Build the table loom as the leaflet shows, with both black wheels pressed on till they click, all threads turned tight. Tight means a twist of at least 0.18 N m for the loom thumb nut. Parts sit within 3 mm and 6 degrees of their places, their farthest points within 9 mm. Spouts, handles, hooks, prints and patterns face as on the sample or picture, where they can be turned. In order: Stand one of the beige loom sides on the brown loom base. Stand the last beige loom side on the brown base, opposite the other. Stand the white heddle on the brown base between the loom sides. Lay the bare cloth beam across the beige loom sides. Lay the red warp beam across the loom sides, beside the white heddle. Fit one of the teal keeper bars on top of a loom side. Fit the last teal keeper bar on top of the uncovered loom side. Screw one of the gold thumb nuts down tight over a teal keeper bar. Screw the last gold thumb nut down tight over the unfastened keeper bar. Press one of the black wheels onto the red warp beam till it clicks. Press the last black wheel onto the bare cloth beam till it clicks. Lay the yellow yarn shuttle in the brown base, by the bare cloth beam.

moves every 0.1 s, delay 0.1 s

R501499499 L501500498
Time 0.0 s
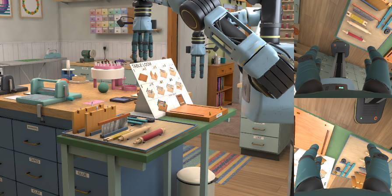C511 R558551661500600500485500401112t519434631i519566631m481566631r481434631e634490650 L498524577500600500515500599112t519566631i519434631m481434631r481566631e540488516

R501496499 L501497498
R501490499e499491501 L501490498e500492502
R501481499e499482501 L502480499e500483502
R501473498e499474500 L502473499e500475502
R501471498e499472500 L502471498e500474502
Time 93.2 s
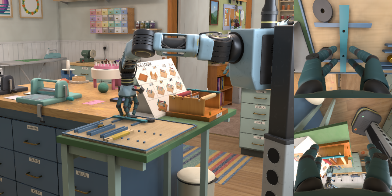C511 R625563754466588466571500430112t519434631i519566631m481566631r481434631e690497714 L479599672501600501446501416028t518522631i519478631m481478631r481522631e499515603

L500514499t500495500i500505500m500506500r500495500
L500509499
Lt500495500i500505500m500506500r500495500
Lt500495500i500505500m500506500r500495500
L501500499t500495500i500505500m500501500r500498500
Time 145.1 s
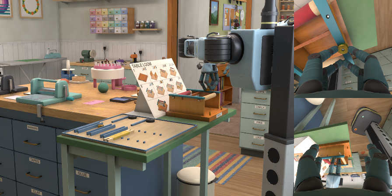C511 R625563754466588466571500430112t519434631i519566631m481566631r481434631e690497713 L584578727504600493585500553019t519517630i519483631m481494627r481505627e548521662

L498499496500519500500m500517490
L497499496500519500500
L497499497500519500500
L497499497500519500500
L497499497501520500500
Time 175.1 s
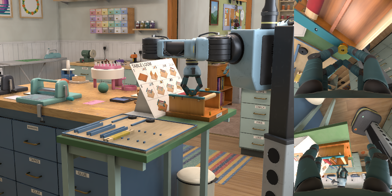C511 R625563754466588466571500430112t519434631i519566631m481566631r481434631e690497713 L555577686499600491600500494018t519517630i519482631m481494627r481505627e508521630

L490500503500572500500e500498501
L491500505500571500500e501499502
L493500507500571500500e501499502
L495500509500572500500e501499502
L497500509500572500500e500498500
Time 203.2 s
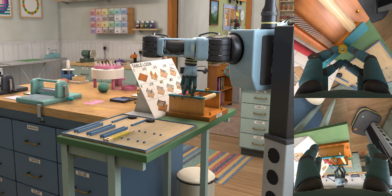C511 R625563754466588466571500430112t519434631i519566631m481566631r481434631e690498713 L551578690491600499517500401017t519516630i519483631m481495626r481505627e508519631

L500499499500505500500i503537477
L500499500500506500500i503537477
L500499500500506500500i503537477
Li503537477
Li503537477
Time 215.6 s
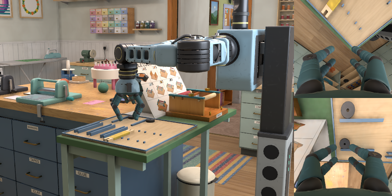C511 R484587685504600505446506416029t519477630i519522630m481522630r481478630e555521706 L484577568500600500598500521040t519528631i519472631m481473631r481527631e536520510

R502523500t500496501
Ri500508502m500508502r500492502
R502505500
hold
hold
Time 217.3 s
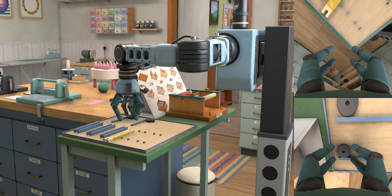C511 R485600684504600506445507417039t519472631i519527631m481527631r481473631e554528703 L484577568500600500598500521040t519528631i519472631m481473631r481527631e536520510

R501506501
R502507500
R502507500
R502507500
R502505500
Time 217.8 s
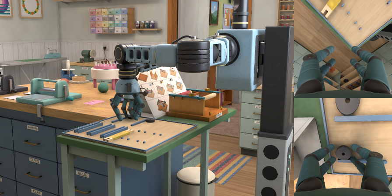C511 R484603684503600506445507417039t519472631i519527631m481527631r481473631e554530702 L484577568500600500598500521040t519528631i519472631m481473631r481527631e536520510

R502503500
hold
hold
R502502501t500510500i500489500m500489500r500511500
Rt500512500i500488500m500488500r500512500
Rt500512500i500488500m500488500r500512500
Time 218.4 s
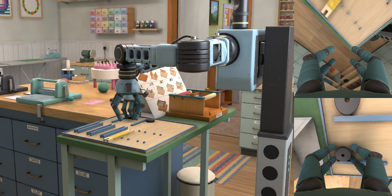C511 R484604684503600505445506417025t519480631i519521631m481521631r481479631e554531702 L484577568500600501598500521040t519528631i519472631m481473631r481527631e535520510

Rt500510497i500485495m500484495r500516495
R502502502t500522488i500465480m500465479r500535479
Rt500533478i500452461m500452460r500547461
Ri500454462
Rt499531479i500453459m500453459r500546459
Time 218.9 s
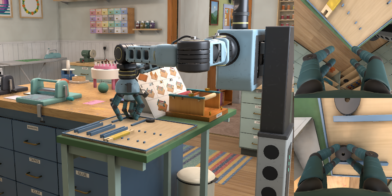C511 R484605684503600505445506417013t520487629i519516630m481516630r481486630e554531702 L484577568500600500598500521040t519528631i519472631m481473631r481527631e535520511

Ri500453458m500453458r500546458
Rt498531479m500453457
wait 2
R502493501
R502483501
R501469501
R502457500
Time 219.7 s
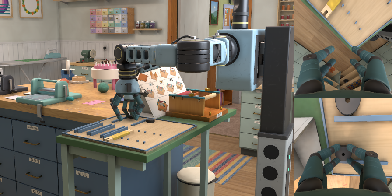C511 R484603684503600506445507417013t520487629i519516630m481515630r481486630e554530703 L484577568500600500598500521040t519528631i519472631m481473631r481527631e535520510

R501444500
R502435501
R502430500
R502429500
R502430500
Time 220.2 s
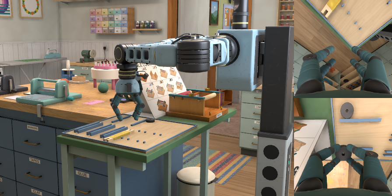C511 R484580684503600506445507417013t520487629i519516630m481515630r481486630e555518706 L484577568500600501598500521040t519528631i519472631m481473631r481527631e536520510

R502433500
R502440501
R502448500
R502460501t498531480i501453457
R502470500
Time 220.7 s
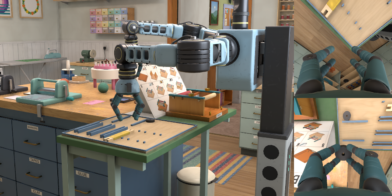C511 R484551684503600506445507417013t520487629i519516630m481515630r481486630e556505703 L484577568500600500598500521040t519528631i519472631m481473631r481527631e536520510

R502482500
hold
hold
hold
hold
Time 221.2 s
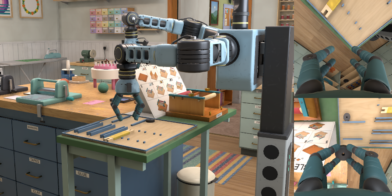C511 R484545684504600506445507417013t519487629i519516630m481516630r481486630e556503702 L484577568500600500598500521040t519528631i519472631m481473631r481527631e535520510

B499496500
B496484500
B493469500
R506499506 B490457500
B489454500
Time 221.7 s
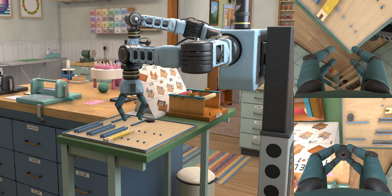C511 R492545693504600506445507417013t519487629i519516630m481516630r481486630e564502712 L492577577500600501598500522040t519528631i519472631m481473631r481527631e543520520

B489458500
B492469500
B497485500
hold
hold
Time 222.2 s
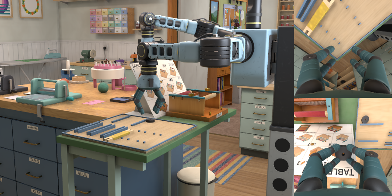C511 R502545705503600505445506417013t519487629i519516630m481516630r481486630e572503721 L502577588500600500598500521040t519528631i519472631m481473631r481527631e552520530

hold
hold
hold
hold
Rt498530481i501453457m501453457r501546458
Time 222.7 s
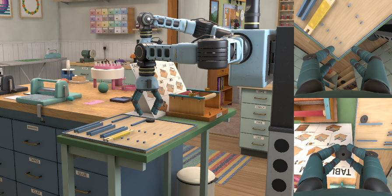C511 R502545704503600506445507417013t519487629i519516630m481516630r481486630e573503722 L502577588500600500598500521040t519528631i519472631m481473631r481527631e552520530

hold
hold
hold
Ri501453456m501453456r501546457
hold
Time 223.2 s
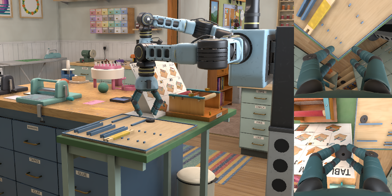C511 R501545704504600506445507417013t519487629i519516630m481516630r481486630e573503721 L501577588500600501598500521040t519528631i519472631m481473631r481527631e552520530

Ri501453457m501453457r501546458 Li500501500
R506498503498502501500i501453457m501453456r501546457 L502497505501499500500
R512496508496504503500 L504495511502498499500
R519497516492507505500 L508494523503496498500
R526500522488510507500 L512495535504494497500
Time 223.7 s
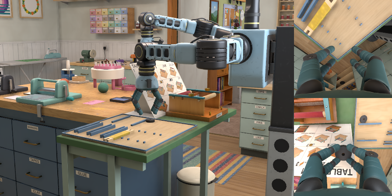C511 R504544706501600502442502419013t519487629i519516630m481516630r481486630e576502729 L502576591501600502597498524039t519528631i519473631m481473631r481527631e551520531

R535504529481516509500 L515498546506490495500
R542508534473521511500 L516500555509487492500
R549511539468524511500 L518501560510486491500
R554514543467524510500i501453457m501453456r501546457 L519502563510487492500
R557518545467523508500i501453457m501453456r501546457 L520503564509487492500
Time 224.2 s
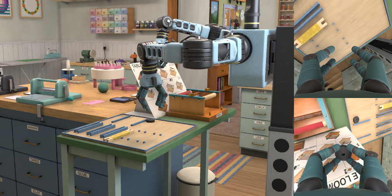C511 R520548719481593469424466444013t519487629i519516630m481516630r481486630e603512758 L509576614510599514591485539039t519528631i519473631m481473631r481527631e539520538

R557521545467521505500i501453457m501453456r501546457 L520503564509488492500
R555525545467519503500i501453457m501453456r501546457 L519503565508488492500e466504533
R553529544467518502500i501453457m501453456r501546457 L519504565508489491500e467504537
R551532543466516501500i501453457m501453456r501546457 L518504564508489491500e469502540
R551535543466515500500i501453457m501453456r501546457 L519504564508488491500e473505539
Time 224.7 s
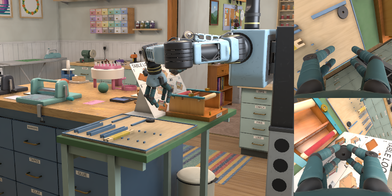C511 R540557735464571440418445485013t519487629i519516630m481516630r481486630e634522766 L516577639518595526582471550039t519528631i519473631m481473631r481527631e528522549

R549537542467513499500i501453457m501453456r501546457 L518503564508488491500e475507542
R547540540467511499500i501453456m501453456r501546457 L519504564508488490500
R546542539466510498500i501453456m501453456r501546457 L518505564507489489500
R544543537465509497500i501453457m501453456r501546457 L518504564507489489500
R539540532465507497500i501453457m501453456r501546457 L518504564507489489500
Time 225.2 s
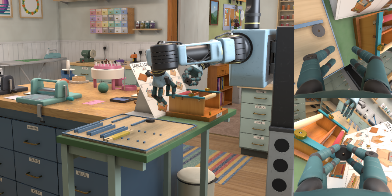C511 R560573752452536420418450527013t519487629i519516630m481516630r481486630e652527764 L524579667526589538567455559039t519528631i519473631m481473631r481527631e517525567

R533537524466504497500i501453457m501453456r501546457 L519504563508488488500
R520529508474502498500i501453457m501453456r501546457 L518503560508488488500
R506521491483501498500t498530482i501453457m501453456r501546457 L516503555507489488500e497513540
R496512481490500498500i501453457m501453456r501546457 L514502546505492491500e499509537
R493505481i501453457m501453456r502546457 L513502537504495495500e500506533
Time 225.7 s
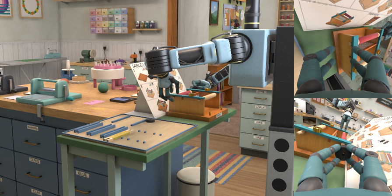C511 R570586757448503415418469549013t519486629i519516630m481515630r481486630e645538763 L532581695535579551546439564039t519528631i519473631m481473631r481527631e513532590

R494501487t498530481i501453456m501453456r502546457 L511501528503497497500e501505526
R497500492499500500500i502453456m502453456r502546457 L509501520502498498500e501503518
Ri502453456m502453456r502546457 L506500511501498499500
R500499498i502453456m502453456r502546457
Ri502453456m502453456r502546457
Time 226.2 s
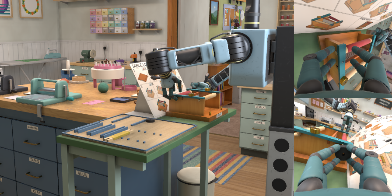C511 R568586754448502415418471549013t519486629i519515630m481516630r481486630e644538763 L536581703536577553542436564039t519528631i519473631m481473631r481527631e513533597

Ri502453456m502453456r502546457
Ri502453457m502453456r502546457
Ri502453457m502453456r502546457
Ri502453456m502453456r502546457
Ri502453456m502453456r502546457
Ri502453456m502453456r502546457
Rt498530482i502453456m502453456r502546457
R500499497i502453456m502453456r502546457 L500499498
Ri502453456m502453456r502546457
Ri502453456m502453456r502546457 L500499498
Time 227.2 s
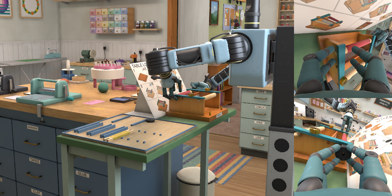C511 R568586754448502415418471549013t519486629i519515630m481516630r481486630e644538763 L536581703535577554542436564039t519528631i519473631m481473631r481527631e513532597

R500499498i502453456m502453455r502546457
Ri502453456m502453456r502546457
Ri502453456m502453456r502546457
Ri502453457m502453456r502546457
R500498498i502453456m502453456r502546457
R499498496i502453456m502453456r502546457 L501500500
R498498495i502453456m502453456r502546457 L502500501501500500500
R498498495i502453456m502453456r502546457 L502500502
R498499496i502453457m502453456r502546457 L502499501
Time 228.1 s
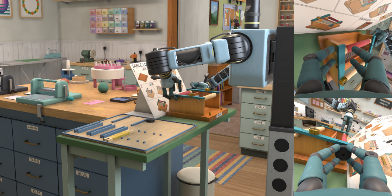C511 R567586753448502415418471549013t519486629i519515630m481515630r481486630e645538763 L536581704535577554542436564039t519528631i519473631m481473631r481527631e513532598

Ri502453457m502453456r502546457 L502499501
Ri502453456m502453456r502546457
Ri502453456m502453455r502546457
Ri502453456m502453455r502546457
Ri502453456m502453455r502546457
Ri502453456m502453456r502546457
Ri502453456m502453456r502546457
Ri502453456m502453455r502546457
Ri502453456m502453455r502546457
R500499498500501500500i502453456m502453455r502546457
R499499496i502453456m502453455r502546457
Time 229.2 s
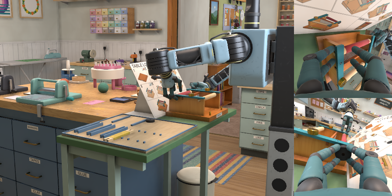C511 R567586753448502415418471549013t519486629i519515630m481515630r481486630e644538763 L536581705535576554542435564039t519528631i519473631m481472631r481527631e513533598

R499499495i502453456m502453455r502546457
R498499494i502453456m502453455r502546457
R498499494i502453456m502453455r502546457
R497499494i502453456m502453455r502546457
R498499494i502453456m502453455r502546456
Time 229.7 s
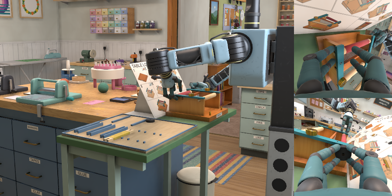C511 R566586751447501415419471550013t519486629i519515630m481515630r481486630e645538763 L536581705535576554542435564039t519528631i519473631m481472631r481527631e513533598

Ri502453456m502453455r502546456
R499499497i502453456m502453455r502546457
Ri502453456m502453455r502546457 Li500501500
Ri502453456m502453455r502546457
Ri502453456m502453455r502546456
Ri502453456m502453455r502546456
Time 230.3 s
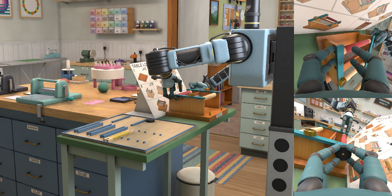C511 R565586750447501415418471550013t519486629i519515630m481515630r481486630e645538763 L536581705535576554542435564039t519528631i519473631m481472631r481527631e513533598

R500499498i502453456m502453455r502546456 L501500499
R499499496i502453456m502453455r502546457 L502500500
R498499495i502453456m502453455r502546457 L503501502
R498499494i502453456m502453455r502546457 L503501503m500501500
R497499493i502453456m502453455r502546456 L504501504
R497499493i502453456m502453455r502546456 L505502505
R496499492i502453456m502453455r502546456 L506503507i500504500m500503500
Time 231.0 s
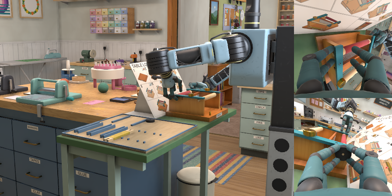C511 R565586750447502415419471550013t519486629i519515629m481515630r481486630e645538763 L537581705535577554542436564041t519528631i519471631m481470631r481527631e513532599

R495499491i502453456m502453455r502546456 L506503507m500505500
Ri502453456m502453455r502546456 L507503507i500507500
R495499490t499532478i500453459m500453458r500546458 L507503507m500508500
L507504507i500510499m500510500
Li500512499m500512500
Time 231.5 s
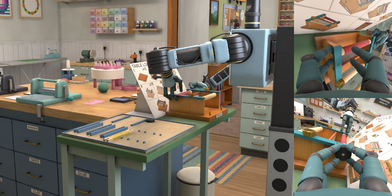C511 R565586749447502415419471550013t519486629i519515629m481515630r481486630e645538763 L537581706534578553542437565045t519528631i519467631m481467631r481527631e513532601

Li500513499m500513499
Li500514499m500515499
Li500515499m500516499
Li500516499m500517499
Li500517499m500518499
R496499492 L505502505i500517499m500518498
R497499494 L504502502i500518499m500519498
R498499496 L502501499i500518498m500519497
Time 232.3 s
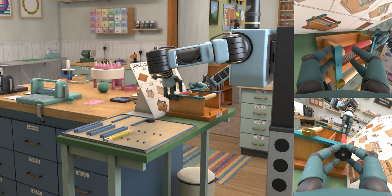C511 R565586749447502415419471550012t520487628i519516629m481515630r481486630e645538763 L537581706534578552543438566042t519528631i519470632m481469632r481527631e513532601

R500499497 L501500497m500519497
R501499499 L500499497i500516497
R501499499 L500498497m500515496
Li500511497m500512496
R500499498t499528483i500457467m500457466r500542466 Li500507497m500508497
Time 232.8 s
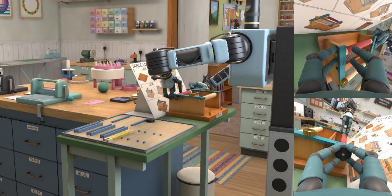C511 R565586750447502415419471550013t520487628i519516630m481515630r481486630e645538763 L536582704535577553542436565031t519528631i519480631m481480631r481527631e513533598

Rt500513494i500479490m500479490r500521490 L501499499i500504498m500504498
R501499498t500499500i500501500m500501500r500499500 L501499498i500502499m500502499
R501499499t499497500i500503500m500503500r500497500 L500499497i500500499m500500499
Rt499496500i500504500m500504500r500496500 L499499496i500498500m500498500
R502499501t499490501i500509500m500509500r500490500 L498499494i500496500m500497500
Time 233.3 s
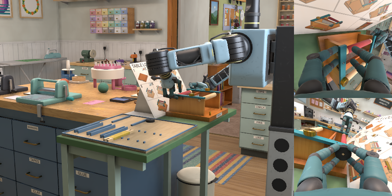C511 R565586750447501415419471550019t520484629i519519630m481518630r481483630e645538763 L536582704535577554542436564030t519528631i519482630m481482629r481527631e513533597

R504499503t499487502i500511501m500511501r500488501 L497499492i500494501m500494501
R506499508t499490502i500508501r500489501 L495499491i500493501m500493501
R508499512t500496501i500503501m500504501r500496501 L494499490m500494501
R510499514503500503500 L493495488499500500500m500496501
R510499513507499506500t500499500i500502500m500501500r500499500 L493490486498500501500
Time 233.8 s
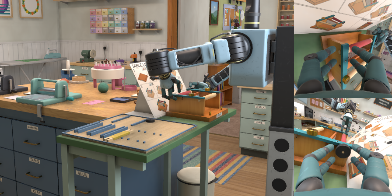C511 R567586753447502415419471550041t519471631i519528631m481529631r481471631e645538763 L534581701535576554542435564037t519528631i519475631m481475630r481527631e513533595

R512494508513499511500m500501500 L491487477498500502500
R514489501518499514500 L490488465497501503500
R514486495524497519500 L486490451494501504500
R511485491530495524500 L485493440491501506500
R509486489534493528500 L483495434489501507500
